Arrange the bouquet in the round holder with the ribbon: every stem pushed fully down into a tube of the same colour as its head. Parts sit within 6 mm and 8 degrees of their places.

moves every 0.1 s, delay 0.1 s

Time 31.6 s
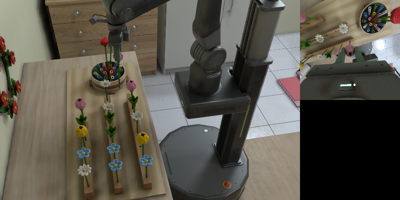C544 R469693514495600499509501600029e556601535

R502495552499500506500
R500497552500500507500
R499499550500500508500
R499502546500500508500
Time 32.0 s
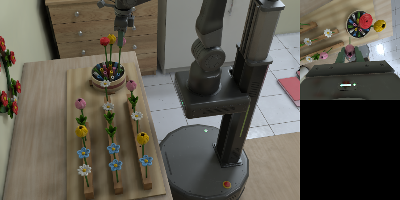C544 R470691536485599497509504600029e565601538

R499505540500500507500
R498508528500500505500
R497510516500500504500
R498506507
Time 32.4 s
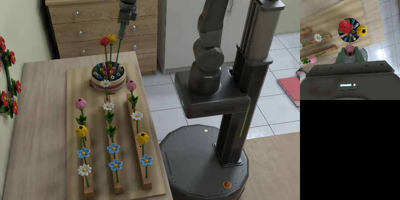C544 R469694548477597496508506600029e567601538

R500502502
hold
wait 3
R499500499
R499500498
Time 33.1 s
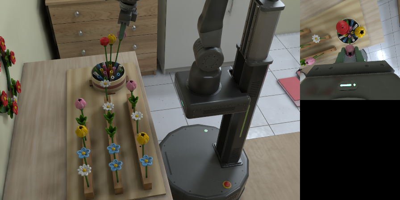C544 R469695549476597497508505600029e566601537

hold
hold
hold
R500503500
R499506500
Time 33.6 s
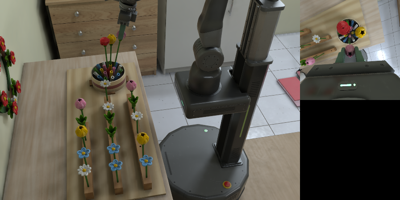C544 R469695549476597497508505600029e566601537

R498507500
R498507500
R498508500
R498510499
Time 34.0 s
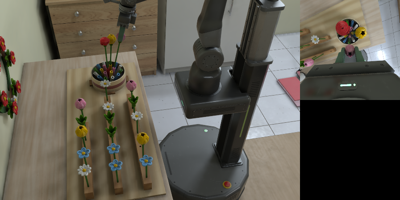C544 R468698549476597497508505600029e564601537

R497513499
R497516499
R496517499
R496516499
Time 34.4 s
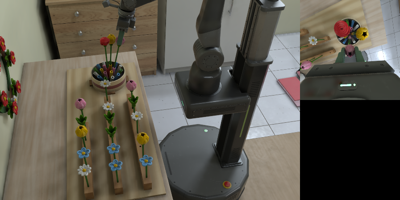C544 R467704548476597496508506600029e559601537

R497513500
R498510500
hold
hold
